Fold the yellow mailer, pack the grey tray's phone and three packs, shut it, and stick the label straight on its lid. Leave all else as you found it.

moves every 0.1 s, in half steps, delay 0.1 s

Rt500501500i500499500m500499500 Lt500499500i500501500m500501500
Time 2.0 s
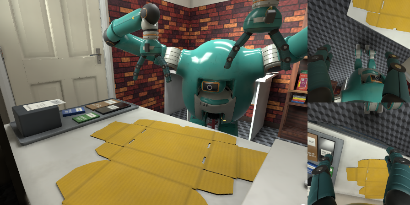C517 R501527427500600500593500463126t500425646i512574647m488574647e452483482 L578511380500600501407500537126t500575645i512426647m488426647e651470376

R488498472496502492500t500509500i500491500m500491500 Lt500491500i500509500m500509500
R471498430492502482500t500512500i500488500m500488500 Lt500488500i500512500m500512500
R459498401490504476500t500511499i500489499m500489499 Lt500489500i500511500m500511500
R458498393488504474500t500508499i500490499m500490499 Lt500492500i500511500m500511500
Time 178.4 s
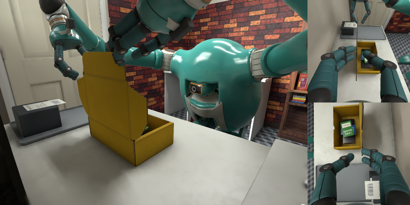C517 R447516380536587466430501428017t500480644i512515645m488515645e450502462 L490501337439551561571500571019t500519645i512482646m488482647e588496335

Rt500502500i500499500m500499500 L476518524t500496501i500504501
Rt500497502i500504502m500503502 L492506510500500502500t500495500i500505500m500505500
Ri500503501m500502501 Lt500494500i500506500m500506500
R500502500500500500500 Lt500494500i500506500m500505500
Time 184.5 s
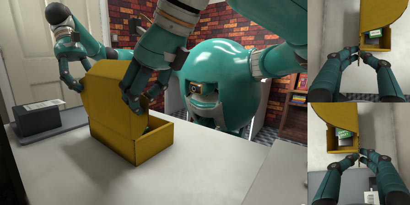C517 R451524376534587463429497429000t500492646i512509647m488509647e449507462 L496524331463586534571503571000t500508645i512493647m488493646e583499336

R502500502500506500500t500522487i500480490m500481490 L502498502500494500500t500477486
R510500508500532500500t500522487i500480490m500481490 L506498510500468500500
R520500512500560498500 L512498520500438500500
R528500512498576498500 L514498528502424502500
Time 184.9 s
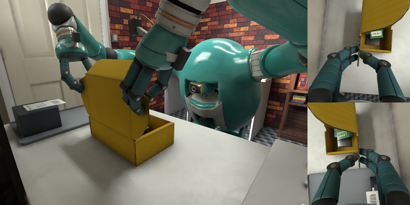C517 R451524377530587460423498437000t500493644i512507646m488507646e448508465 L496524331460587530563502578000t500507645i512493646m488493646e587500335

R532500508498578498500 L508498532502422502500e556478495
R534500501498578498500 L499498534504422502500t500478487m500520490e534468503
R534500495498578498500e502478496 L491498536504422502500e504470506
R534500487498576496500e508476476 L485498536502424502500
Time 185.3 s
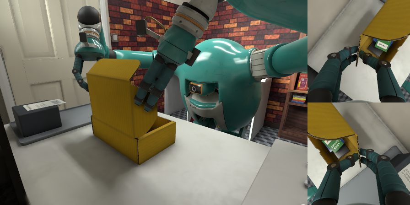C517 R456524379504586450401498489000t500494644i512507646m488508646e445509474 L499524336450586504511502599000t500506644i512493646m488492646e599496333

R534500481498576498500 L481496536502424502500
R532500478498576500500 L477498536500424504500t500479488i500522489m500518491
R532504480492572504500t500521488i500478489m500481491 L477500534496430508500
R534512495480548514500 L491510536486452520500
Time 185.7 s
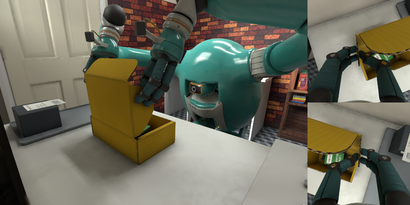C517 R461524377476586455411499545000t500494644i512509647m488507645e448504467 L497524342455586476454501589000t500506644i512490647m488493646e593490336

R536520511470522526500i500476488m500483492 L507518536474478532500i500524488m500517492
R532526516470504530500e492514518 L515522534472496532500
R526528514474496528500 L514526528474506528500e514534488
R522528512478494526500 L512526524474508524500e502580480
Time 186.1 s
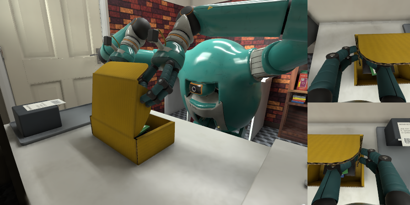C517 R467527379453571448424498565000t500494644i512510647m488506645e448505465 L498527347449571452434503575000t500506644i512489647m488494646e592490336

R522534512476492530500e494558506 L512534524470508526500i500526487e492622480
R522544514469490538500e496596504 L514542522464508531500e496636488
R522552516465490541500e500606508 L516550522459510535500e508630496
R522550514467490542500e504592512 L514550520457508535500e516610502
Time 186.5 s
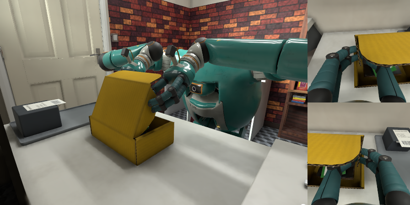C517 R470533383441547434423493564000t500494644i512511647m488506646e447516468 L502532351434547441436507577000t500506644i512490647m488494646e593512332

R520548510471492540500e506578514 L512546518462508529500e516592508
R514530504484494524500 L504530512478506516500e510554506
R508514498496496510500i500474487 Le502520502
R506504496 L496504506498502500500
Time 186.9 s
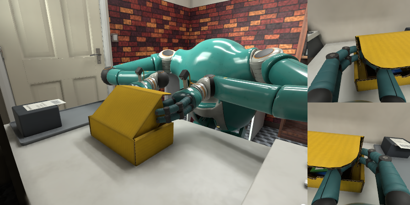C517 R473540386436516425423488563000t500494645i512511647m488506646e448531470 L506540353425516436437513577000t500506644i512490647m488494646e596530333

hold
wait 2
Rt500515492i500481492m500488495 Lt500485492i500518492m500512495
Rt500504498i500494498m500496499 Lt500495498i500506498m500503499
Rt500499500i500501500m500501500 Lt500501500i500499500m500499500
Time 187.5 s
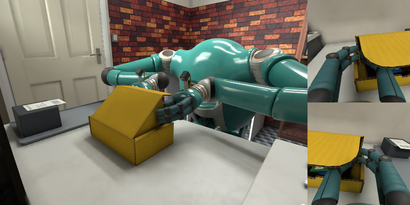C517 R473540386436515425424487563000t500494645i512511647m488506646e448532471 L506540353425515436437512577000t500506645i512490647m488494646e596531333

Rt500498500i500502500m500502500 Lt500502500i500498500m500498500
Rt500497499i500502499m500503499 Lt500503499i500498499m500497499
Rt500495500i500502499m500504499 Lt500505500i500498499m500497499
Rt500493501i500503499m500507500 Lt500507500i500497499m500494499
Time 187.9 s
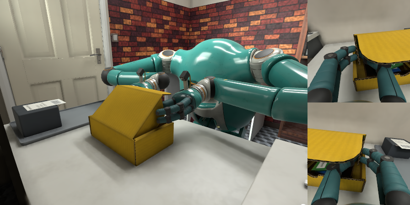C517 R474540386436516424423487562004t500491645i512516648m488510647e448532470 L505540354424515436438513577004t500508645i512485647m488490647e596531333

Rt500494501i500502499m500506500 Lt500506501i500497499m500494500
Rm500505500 Lt500504501
Rt500497500i500499499 Lm500498500
Ri500498499 Lt500502500i500501499m500501500
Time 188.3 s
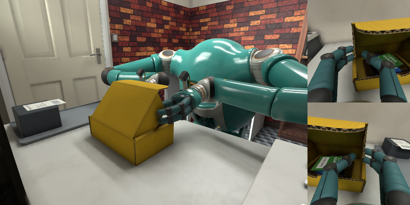C517 R474540386436516424423486562017t500485645i512520647m488517647e448532470 L505540354424516436438513577016t500515645i512481647m488483646e596531333

Rt500499500i500497499m500498500 Li500502500
hold
Ri500496499e506534508 Li500502500
Rm500498500e514564514 Li500502500
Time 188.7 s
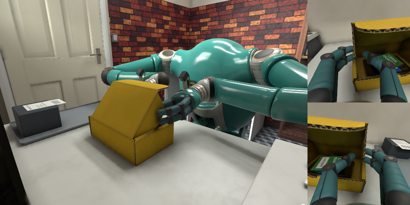C517 R474540386436516425423486562019t500483645i512520647m488517647e448532470 L505540354425516436438513577018t500517645i512481647m488483646e596531333

Ri500495499e518574516 Li500503500
Re524576514
Ri500495499e528576512
R502502500e532576510 Li500503499
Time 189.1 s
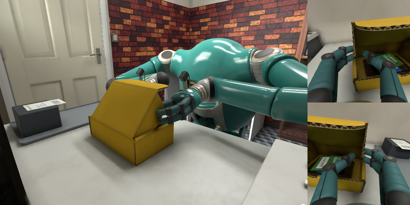C517 R473539386436515425423486562017t500483645i512518647m488516647e451546473 L505540354425516436438513577018t500517645i512482647m488483646e596530333

R496498500500500500500 L498500500
Li500503499
Ri500496499
hold
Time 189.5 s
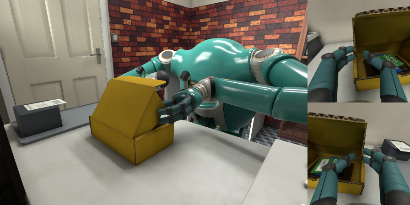C517 R473538386436515425423486563016t500483645i512517647m488516647e452547473 L506540354424516436438513577017t500517645i512482647m488484646e596530333

Li500503499
R496502500
Re496488498
Re492480498
Re492476496
hold
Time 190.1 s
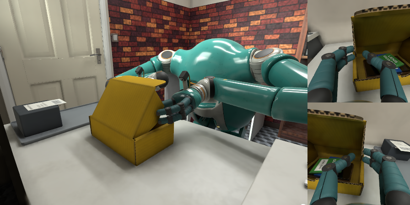C517 R473539386436515425423486562016t500483645i512516646m488516647e451545473 L505540354425516436438513577017t500517645i512483647m488484646e596530333

hold
Ri500498499
hold
L498502500
R496500496 L496502496 B498500500
R492500492i500498500 L490500492 B495500500
R488500488 L488500488 B491500500
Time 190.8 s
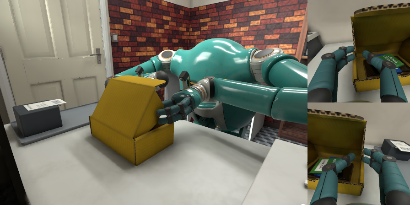C517 R472539385436515425423486562016t500483645i512517646m488516647e450543473 L505540354424516436438513577017t500517645i512483647m488484646e596530333

R486500484i500499500 L484500486 B488500500
R484500484 L484500484 B487500500
R484500484 L484500484 B488500500
R488500488 L488500488 B491500500
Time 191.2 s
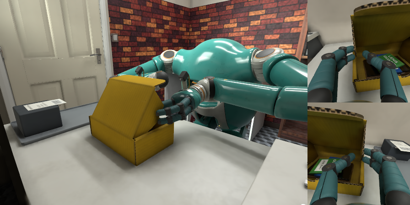C517 R473539386436515425423486562017t500483645i512517647m488516647e453543477 L505540354425516436438513577017t500517645i512483647m488484646e600530337

R492500492e498492500 L492500492 B494500500
hold
hold
hold
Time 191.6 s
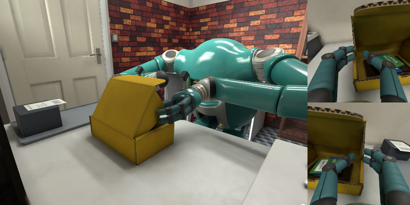C517 R473538386436515425423486562017t500483645i512518647m488516647e455542479 L505540354425516436438513577017t500517645i512483647m488484646e602530339

R506502514510472504500t500499500i500499499m500501500e485500566 L518496502494528490500t500501500i500502499m500499500e576486491
R510504528520444508500e474490632 L534492503490556480500e650464490
R503498538522436510500e476464660 L544490497488566476500e674436503
R493494538520440508500t500499500i500500499m500501500e486436650 L542490489488562478500t500499500i500501500e654418518
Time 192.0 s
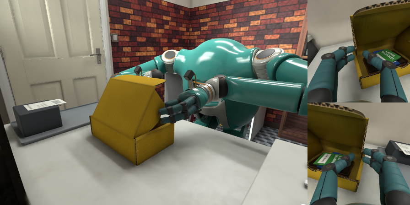C517 R474539388451520415413480545018t500482645i512518646m488516647e452541492 L508539354415520452455520587017t500518645i512484646m488483646e617527337

R488492530516450506500t500491500i500509500m500510500e496430618 L534490483492550482500t500498499m500502499e612422526
R488490522512466504500t500489500i500511501m500512500e501440576 L522492484496534486500t500494498i500503499m500505499e566442521
R490492514510476504500e501450548 L514494486498526490500t500498500i500501500m500501500e538458515
R490494510508478504500e503452534 L512496486498522490500t500496499i500503499m500503499
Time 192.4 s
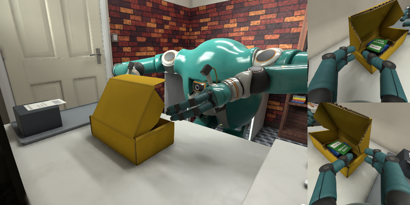C517 R473538395483529406405472509031t500475646i512524646m488524647e451528517 L515538353406530483492529595014t500516644i512485646m488484646e641512341

R490492510508478502500t500498500i500502500 L512496486496522490500t500503501i500498501m500498501
R492494512508478502500 L512496488496522490500
R490492512508480502500 L510496488498520490500m500498501
R492488508510484502500 L508496488500514490500
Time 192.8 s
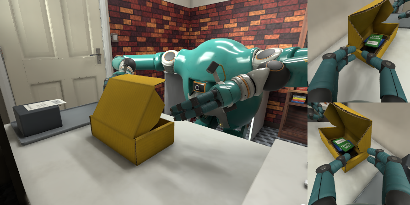C517 R472536397497534406405469492041t500471646i512528647m488529647e452517524 L518537350407536498509531595014t500516645i512485646m488485646e645503344

R494486504512488500500 L504496488502512490500
R496486502512492498500 L504498488502510488500
R498488504512492498500 L502496490500510488500
R498488504512490500500 L502496494500512488500
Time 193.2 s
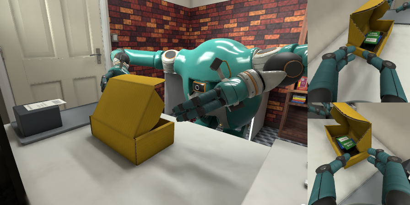C517 R470534398506541409407470481041t500470646i512528647m488529647e453508525 L519536347410543506520529594016t500517645i512484646m488484646e645498345

R496486502512490500500e500478496 L502496494502512490500
R498486502512490500500e500480492 L502496494502512490500
R498486502512490500500e500484488 L502496492502512488500
R498488502514490498500 L504498490502512486500
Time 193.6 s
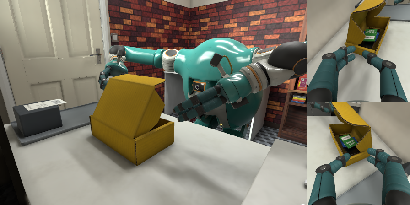C517 R470531399512549414408472471041t500470646i512528647m488529647e453503524 L520535346414550514530526592016t500517645i512484646m488484646e644498344

R494468502526480498500 L502492478502522476500
R494446502540466499500 L503488464505536462500
R498436496550458497500 L497488458505546456500
R502442490552456497500 L489494458503548456500
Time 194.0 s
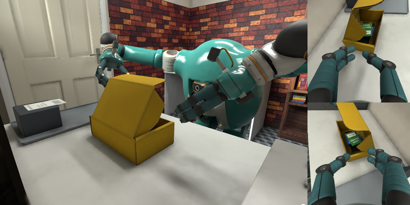C517 R469524400525564427414480453041t500470646i512528647m488529647e451502516 L521533342429564529549517585016t500517645i512484646m488484646e635500341

R512444468548466507500 L481500462488552476500
R525448438542482523500 L473508466470560510500
R537456413535494535500 L465516465460566531500
R546468397529502538500e570430349 L456522467459568539500
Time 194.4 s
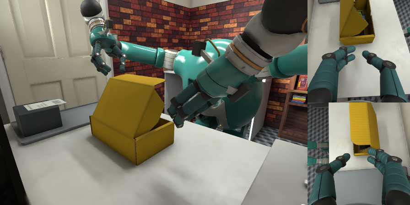C517 R472512394535585461429497429041t500470646i512528647m488529647e451495484 L517533334454576545581515557016t500517645i512484646m488484646e612502337

R546476391525506540500e592430353 L448524471459568539500
R542482393521506538500e610442362 L448522471461564537500
R539488403519504534500e622458376 L454520475463560535500
R531498420516504530500 L460518481468552532500
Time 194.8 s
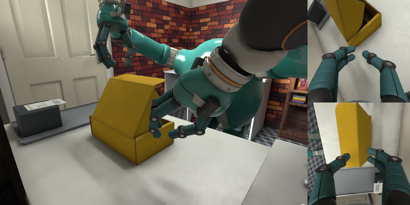C517 R480507373510597480430492429041t500470646i512528647m488529647e470481453 L507538327454576546587549505016t500517645i512484646m488484646e597507338

R525508434512504526500 L464516485472544528500
R519510450510502520500 L460518489474544526500
R510506472504502512500 L450526499474544526500
L436538519478536522500
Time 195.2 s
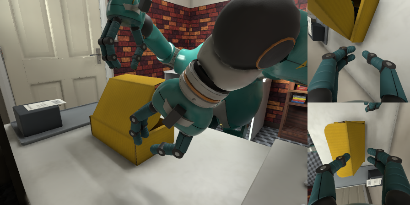C517 R486507359493599490431488429041t500470646i512528647m488529647e494478434 L499542324454576546569563464016t500517645i512484646m488484646e584509342

L427546545486518512500
R498502500 L431548563
L451540561e492520504
L473524544
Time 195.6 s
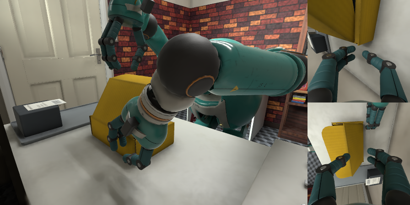C517 R486507358490599490431486429041t500470646i512528647m488529647e496478433 L484551332454577545555564446016t500517645i512484646m488484646e573514347

L490510522
hold
L500500500
hold
